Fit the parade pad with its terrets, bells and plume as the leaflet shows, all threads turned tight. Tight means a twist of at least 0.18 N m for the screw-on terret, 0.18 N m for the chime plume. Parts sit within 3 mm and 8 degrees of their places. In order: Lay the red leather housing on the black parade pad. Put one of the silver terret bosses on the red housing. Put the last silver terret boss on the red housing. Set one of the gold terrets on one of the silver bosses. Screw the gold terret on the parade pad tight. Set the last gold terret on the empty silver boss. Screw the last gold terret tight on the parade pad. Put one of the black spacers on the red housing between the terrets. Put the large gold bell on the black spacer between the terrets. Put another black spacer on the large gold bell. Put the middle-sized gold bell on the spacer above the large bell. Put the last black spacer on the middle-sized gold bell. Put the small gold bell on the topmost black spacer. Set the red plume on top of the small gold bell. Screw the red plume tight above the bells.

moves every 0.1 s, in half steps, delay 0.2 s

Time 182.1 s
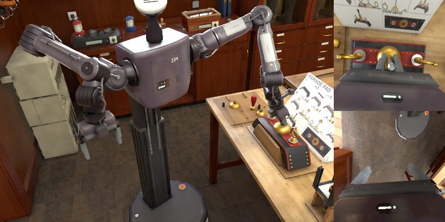C535 R433670441500600500580500559110e380588495 L628732544541591509523500403026e596612586

hold
L497494503
L499486501
L499470501
L499454501
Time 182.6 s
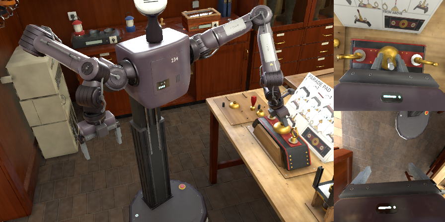C535 R433670441500600500580500559110e380588495 L628732544541591509523500403037e596612586

L497436503
L496422504
L496410507e472460534
L494404513500500500493e467458537
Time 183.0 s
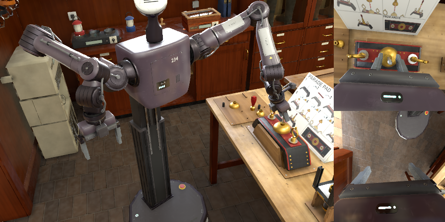C535 R433670441500600500580500559110e380588495 L628722544541591509523500403037e593607591

L486414525500500503500
L477434538500500506500
L469458555499498507500
L464482567499498507500
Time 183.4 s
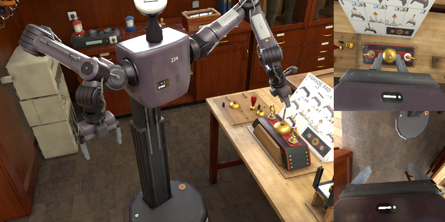C535 R433670441500600500580500559110e380588494 L626703546540591509522500403037e585599602

L456508573498500509500e449490559
L452528580498500509500e443480548
L449542583499500510500
L449548581498500511500
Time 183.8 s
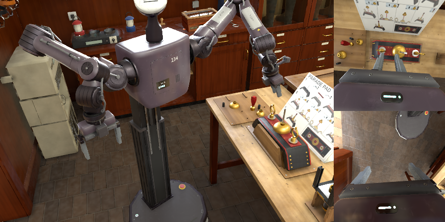C535 R433670441500600500580500559110e380588494 L618698560535593508523500403030e575598616

L451550582498500511500
L451550582499500510500
L451550582499500510500
L451550582496500510500
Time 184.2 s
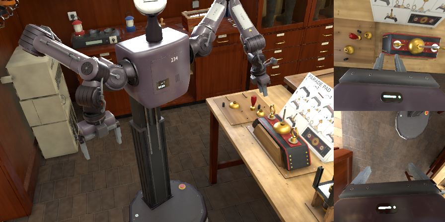C535 R433670441500600500580500559110e380588494 L607709578527596506523500403030e563593624

L451550582496500510500
L451550582499500510500
L451550582499500510500
L451550582498498511500
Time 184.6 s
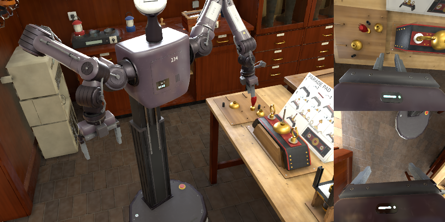C535 R433670441500600500580500559110e380588494 L597720596520598504523499403030e556590627

L449550583498498511500
L449550581498500509500
L449550581498500509500
L452548580498500511500e515532513
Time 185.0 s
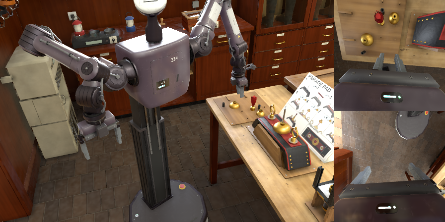C535 R433670441500600500580500559110e380588494 L586732614512599503523500403030e556592628

L454546575499500510500
L458546567499500507500
L465544554499500507500
L473540543497500506500
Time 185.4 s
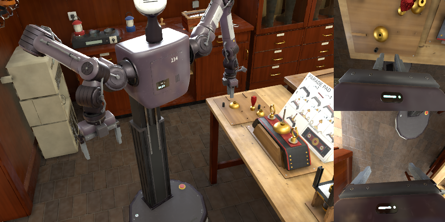C535 R433670441500600500580500559110e380588494 L576743631504600501523500403030e560599630

L482532529
L490524518501500501500
L495518506501500501500
L497512500
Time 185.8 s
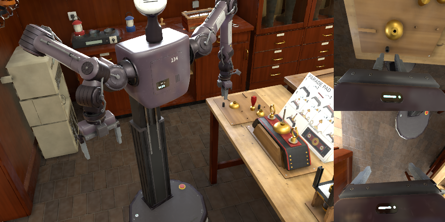C535 R433670441500600500580500559110e380588494 L570752641500600499523499403030e565607632

hold
L499500501
hold
hold
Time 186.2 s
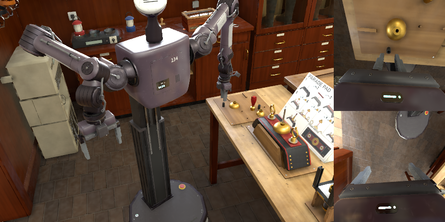C535 R433670441500600500580500559110e380588494 L569755642500600500523500403030e567610632

hold
L500504500
L500512503
L500526503
L500536503
L502534504
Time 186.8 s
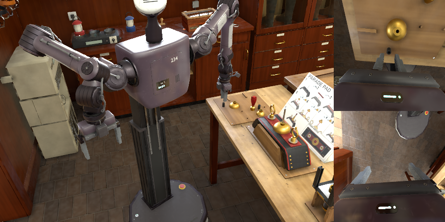C535 R433670441500600500580500559110e380588494 L569756642500600500523500403030e568611632

L500530503e529534489
L497520500e526524486
L497512500e518516489
Le507506495
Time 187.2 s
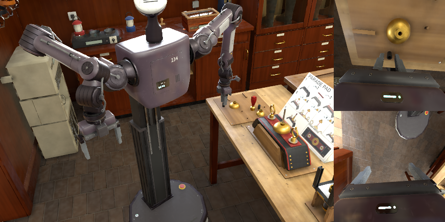C535 R433670441500600500580500559110e380588494 L570764642500600500523500403030e573619631

hold
L497500500500500500470
hold
hold
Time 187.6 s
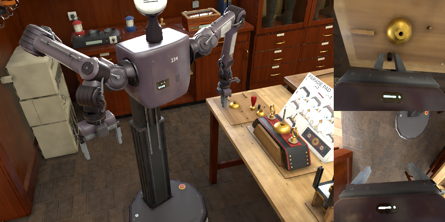C535 R433670441500600500580500559110e380588494 L570765642500600500523500403030e575621630

L500498500
hold
hold
hold
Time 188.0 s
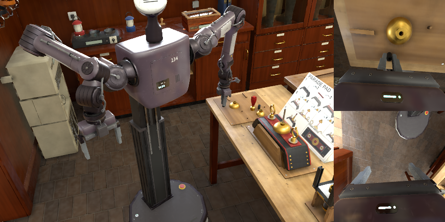C535 R433670441500600500580500559110e380588494 L570766642500600500523500403014e576622630

hold
L499494501
L499486501e503488494
L499472499e498472493
L500458494e487456496
L505446488
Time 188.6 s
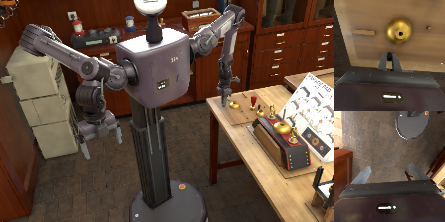C535 R433670441500600500580500559110e380588494 L570764643500600500523500403014e576620629

L512438478
L519434464
L527434452
L534440439499500501500
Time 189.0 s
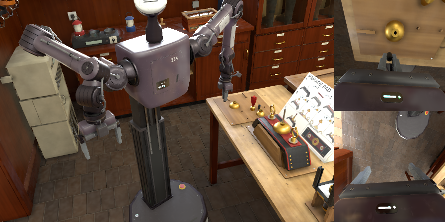C535 R433670441500600500580500559110e380588494 L571753640500600500523500403014e571608629

L540446428
L543450425
L544452424499500501500
L543454423
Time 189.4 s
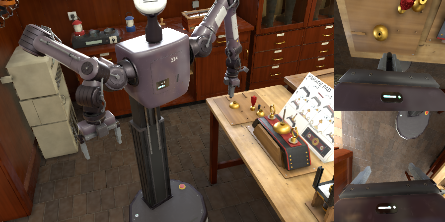C535 R433670441500600500580500559110e380588494 L579739627499600500523500403014e565595625

L543456423500500503500e486492504
L545454423e489500509
L545454423499500501500
L543454423
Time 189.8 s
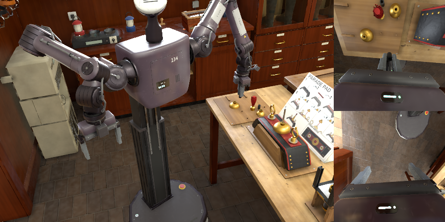C535 R433670441500600500580500559110e380588494 L589729609498600500523500403014e562591623

L544454421
L545454423499500501500
L544454424
L544452424
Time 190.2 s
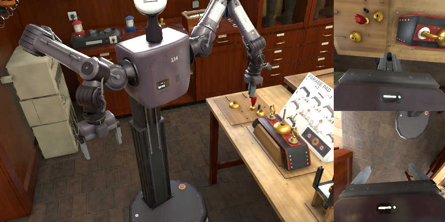C535 R433670441500600500580500559110e380588494 L599719592497600499523500403014e563591622

L543454423499500501500
L544454421
L544454421
L543452423499500501500e540508455
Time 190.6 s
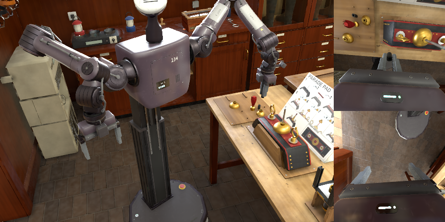C535 R433670441500600500580500559110e380588494 L609709574496600499523500403014e570594619

L543454425e538500446
L540458428
L535466437
L526480450
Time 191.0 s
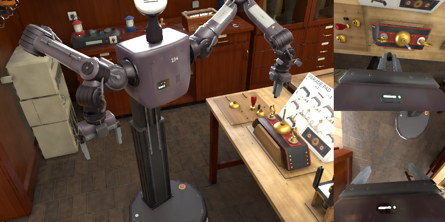C535 R433670441500600500580500559110e380588494 L619699557494600499523500403014e578595610

L518492465499500501500
L510500480
L507506490
L503510497
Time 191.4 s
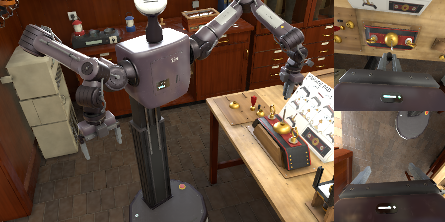C535 R433670441500600500580500559110e380588494 L626694545494600499523500403014e583595599

L499508501
L497504500
hold
L499498501
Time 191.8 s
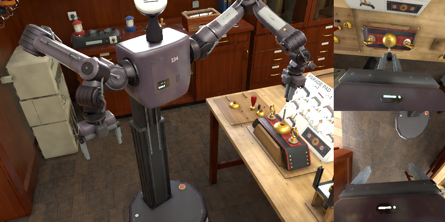C535 R433670441500600500580500559110e380588495 L627696544494600498523500403014e584596597

hold
L497498503
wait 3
L497504500
L494510500
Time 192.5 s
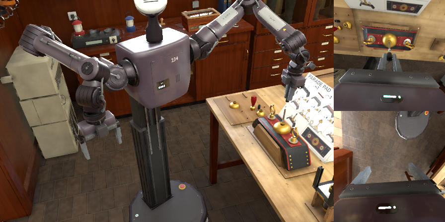C535 R433670441500600500580500559110e380588495 L627696544494600498523500403014e585596597

L496518502
L496524502
L497522500
L499514501
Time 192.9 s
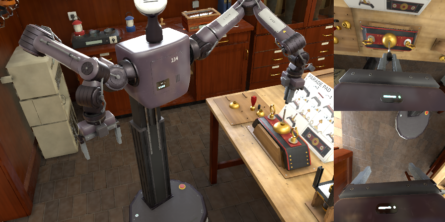C535 R433670441500600500580500559110e380588494 L626700544494600499523500403014e585597597

L499510501
L497510503
L497508503
L497506503
